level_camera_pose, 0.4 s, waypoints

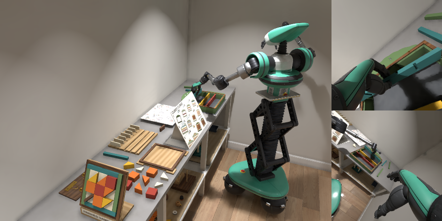R 916 563 2447, 1 100 -1, -95 1 32, 96, tips 15 -12 123, 21 106 124, 4 106 125, -13 107 122, -28 104 102. L 285 1000 2454, -4 100 -4, 92 2 -38, 7, tips 15 -36 124, 24 -58 126, 6 -58 125, -10 -43 56, -22 -42 51. Base. Camera 1089, 0 43 90, 100 0 0
R729641862501600499405501532096t500500500i500500500m500500500r500500500l500500500 L571750863496600496592502462007t500500500i500500500m500500500r500500500l500500500 B500500500

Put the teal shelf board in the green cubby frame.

L571752864498600500591502459000t502491497i500504499m500504498
